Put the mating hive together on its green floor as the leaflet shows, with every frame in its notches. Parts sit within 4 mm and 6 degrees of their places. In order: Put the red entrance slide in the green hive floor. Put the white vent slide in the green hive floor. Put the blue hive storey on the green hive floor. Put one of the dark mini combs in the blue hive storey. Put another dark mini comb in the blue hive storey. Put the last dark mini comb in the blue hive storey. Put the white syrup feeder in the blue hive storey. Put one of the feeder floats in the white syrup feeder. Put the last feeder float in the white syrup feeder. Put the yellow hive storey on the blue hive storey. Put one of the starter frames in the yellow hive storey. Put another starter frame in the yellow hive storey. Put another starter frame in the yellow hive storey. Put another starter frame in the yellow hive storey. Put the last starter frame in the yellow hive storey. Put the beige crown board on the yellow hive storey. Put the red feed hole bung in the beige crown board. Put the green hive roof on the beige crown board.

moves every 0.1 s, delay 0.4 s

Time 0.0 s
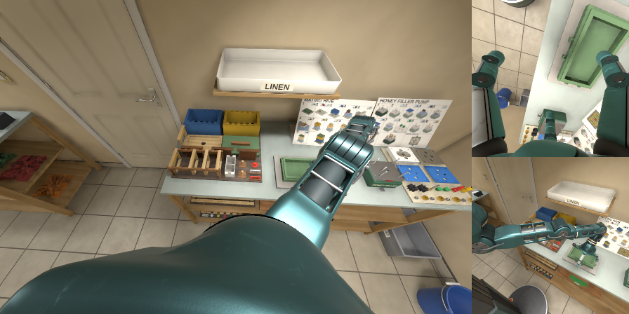C555 R602653332500600500527500596148t500416653i573542653m427542653e563575304 E516555

hold
R500500502500501499500
R501503508502503497500
R502506518505508493500
R503508529508513489500
R501509537511517487500
R499509540513520487500e487523506
R496506539514522488500e485527505
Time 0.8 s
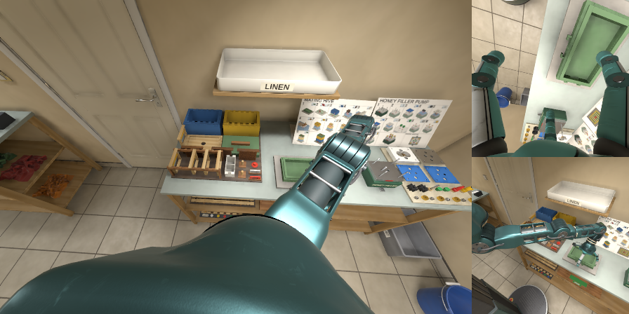C555 R602654335503600502530497595148t500416653i573542653m427542653e562577304 E516555

R494504535513522490500e485525503
R492503529511519493500e486519503
R493502520509515496500
R495500512506509498500
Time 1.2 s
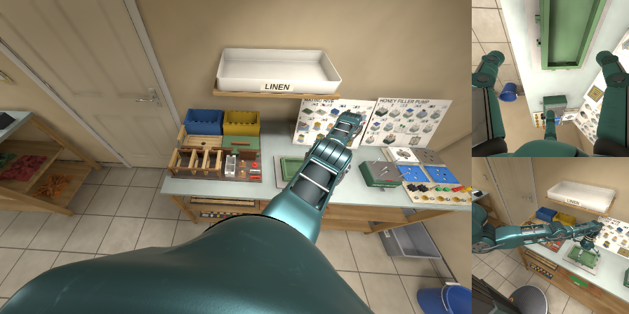C555 R603657350523596514551475582148t500416653i573542653m427542653e558584306 E516555

R498501504
R500500501501501500500
hold
hold
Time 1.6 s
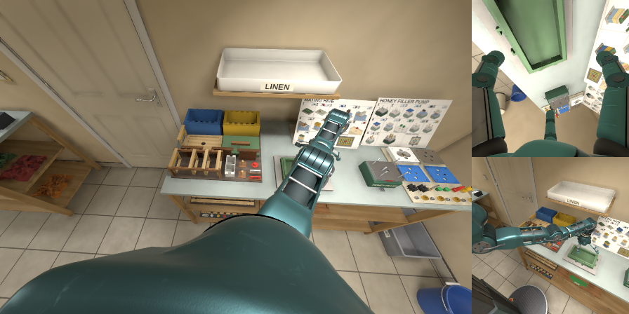C555 R600658361537591520567459562148t500416653i573542653m427542653e552592307 E516555

R496504502501503500500t500502500i498499500m502499500
R491508505503507500500t500508500i493496500m507496500
R485512508505512500500t500512500i490494500m510494500
R481514509506516500500t500511500i490494500m510494500
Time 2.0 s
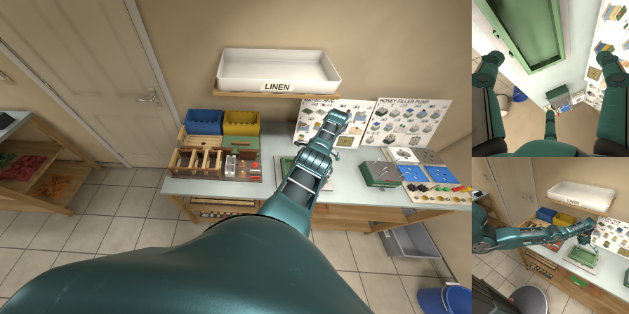C555 R600658362537590521568458560148t500416653i573542653m427542653e551594307 E516555

R477515508506518501500t500508500i491495500m509495500
R476515507506518502500t500505500i491495500m509495500
R473515505506517503500t500505500i491495500m509495500
R472515503506517504500t500506500i491495500m509495500
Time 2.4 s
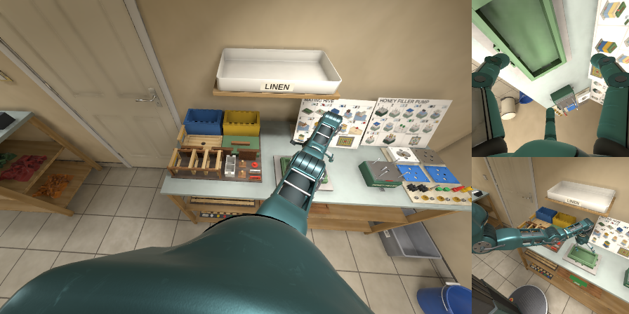C555 R595662364540589520576455548132t500425653i564537653m436537653e549598307 E516555

R470515501505518505500t500507500i491495500m509495500
R468515499504518506500t500508500i490494500m510494500
R466514498504517507500t500508500i490494500m510494500
R465513496504517508500t500508500i490494500m510494500
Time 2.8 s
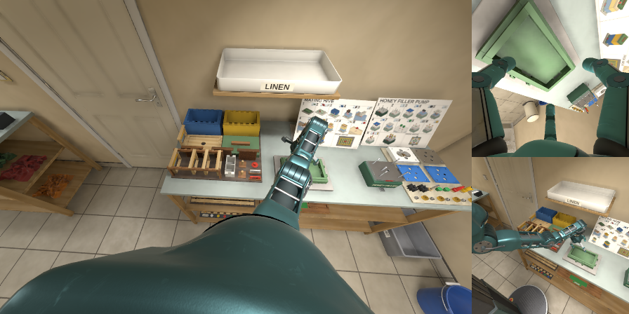C555 R586667366542589517585455526113t500432653i555532653m445532653e542608305 E516555

R463512494503517509500t500508500i490494500m510494500
R462512493502516510500t500508500i489494500m511494500
R460511492501516511500t500509500i489494500m511494500
R459509490501515511500t500512500i489494500m511494500
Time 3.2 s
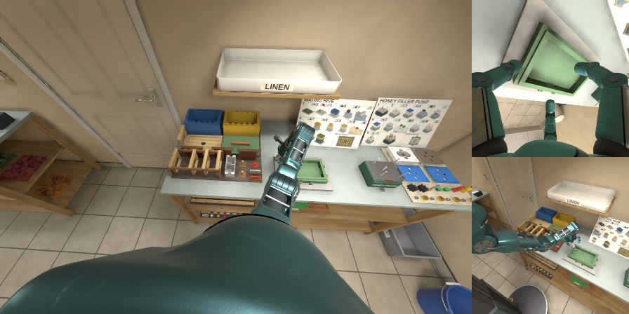C555 R571675366537592512593463496087t500443653i543525653m457525653e535618301 E516555

R458508489500515512500t500512500i489493500m511493500
R458506487499515513500t500513500i489493500m511493500
R459504486499514513500t500513499i495497499m505497499
R460503486499512512500t500513499i494497499m506497499
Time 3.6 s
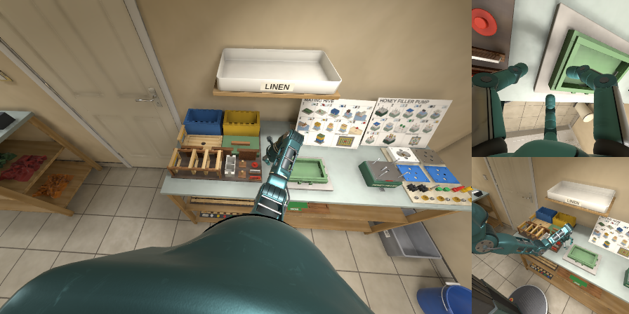C555 R554679362525596507593477473062t500453653i531518653m469518653e529626295 E516555

R468502489498509510500t500513500
R478501492498506507500t500503499i493496498m507496498
R489500496499503504500t500513494i479488489m521488489
Rt500503500i500500501m500500501
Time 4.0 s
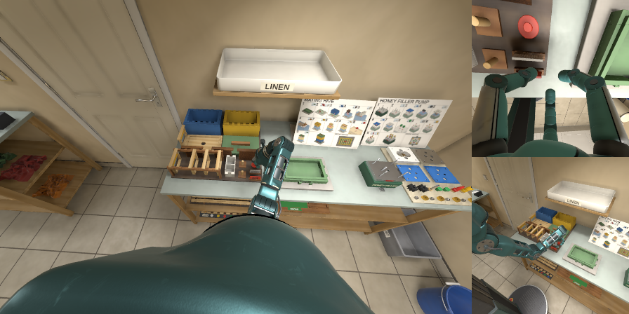C555 R537682357511599502589491456037t500467653i520512653m480512653e523634288 E516555

Rt500511497i491495495m509495495
Rt500494503i510506505m490506505
Rt500497502
R500495500e500495500
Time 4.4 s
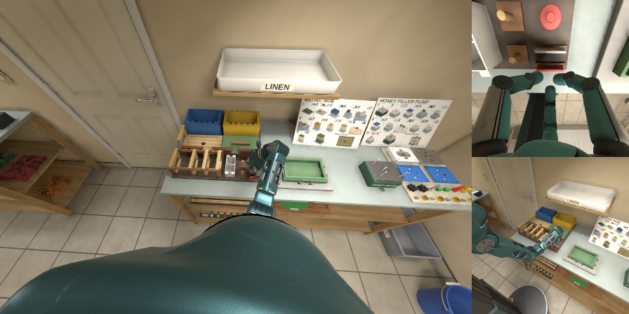C555 R527682353500600500585500447008t500481649i508505648m492505648e519637284 E516555

R500486500e500486500
R500479500e500479500
R500477500e500477500
R500479500e500478500
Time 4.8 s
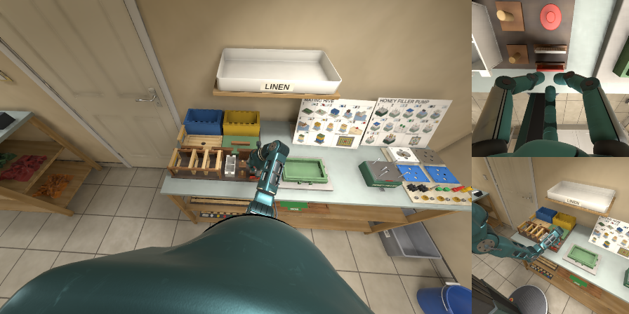C555 R527682353500600500585500447019t500480652i515508652m485508652e519637284 E516555

R500485500e500483500
R500493500
hold
hold
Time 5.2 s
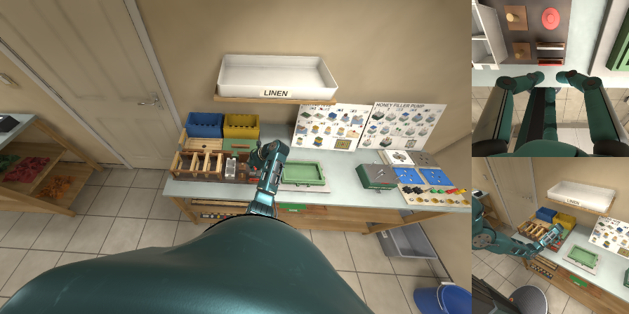C555 R527682353500600500585500447023t500480653i517510652m483510652e519638284 E516555

hold
R500501500
R500507500
R500516500
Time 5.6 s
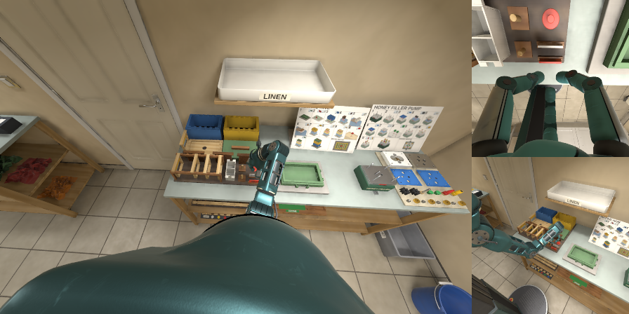C555 R527682353500600500585500447023t500480653i517510652m483510652e519637283 E516555

R500525500
R500531500
R500530500
R500525499
R500517499
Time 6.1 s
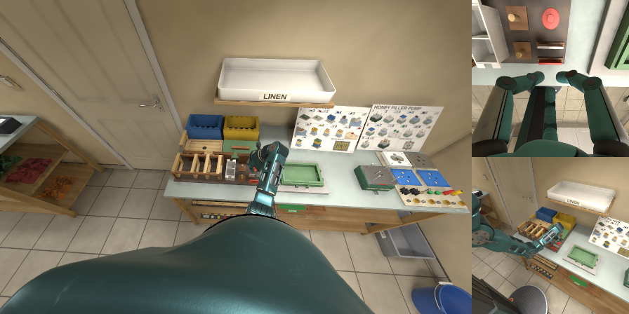C555 R527685354500600500585500447023t500480653i517510652m483510652e519637283 E516555

R500512500
R500506500
hold
hold
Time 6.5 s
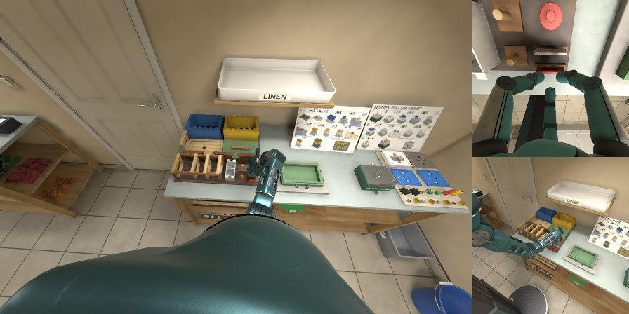C555 R527698353500600499585500447023t500480653i517510652m483510652e519637282 E516555

R500503501500501500500
R500508501500502500500
R500510501501502500500
R500510501
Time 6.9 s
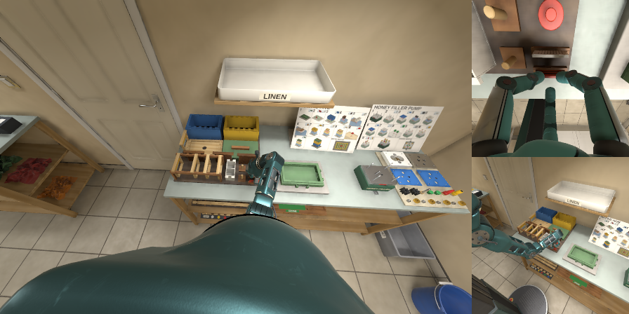C555 R527701353500600500585500447023t500480653i517510652m483510652e519637283 E516555

R500509500500500500500
R500508500
hold
hold
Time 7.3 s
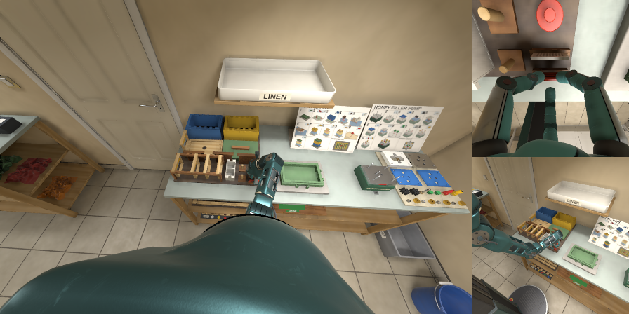C555 R527703354500600500584500445023t500480653i517510652m483510652e519637283 E516555

R500500500
hold
Rt500503500i498499500m502499500
Rt500505500i496498500m504498500
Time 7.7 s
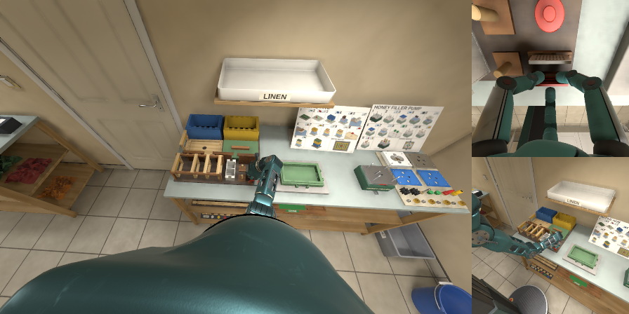C555 R527707354500600500584500445023t500480653i517510652m483510652e519637283 E516555

Rt500505500
Rt500505500i496497500m504497500
Rt500505500i496497500m504497500
Rt500505500i496497500m504497500
Rt500505500i495497500m505497500
